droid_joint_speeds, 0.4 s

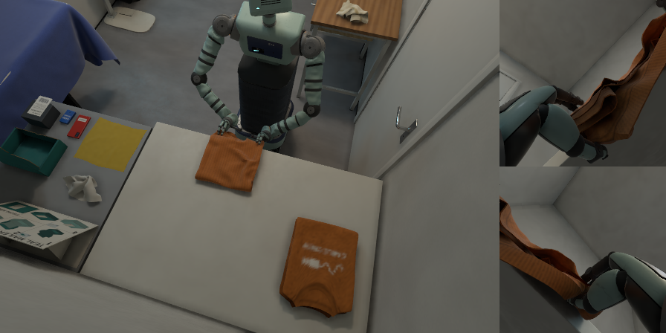R joints 54 29 -81 77 -48 -116 163, 579 -91 6, 100 0 8, -8 1 100, 3, tips 13 26 105, 19 42 105, 1 42 106. L joints 53 29 -82 72 -48 -119 170, 580 110 -12, 99 0 11, 11 0 -99, 67, tips 13 -2 104, 18 -87 105, 4 -77 105. Torso joints 153. Base. Camera 1285 292 1315, -40 -13 -91, -32 95 1

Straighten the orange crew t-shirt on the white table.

[0.00, 0.00, 0.00, 0.00, 0.00, 0.00, 0.00, 1.00, 0.000, 0.000, 0.000, 0.000, 0.000, 0.000, 0.000, 0.000, 0.000, 0.00, 0.00, 0.00, 0.00, 0.00, 0.00, 0.00, 0.30, 0.000, -0.012, 0.000, 0.000, 0.000, 0.000, 0.000, 0.015, 0.000, 0.000, 0.000, 0.000, 0.000]
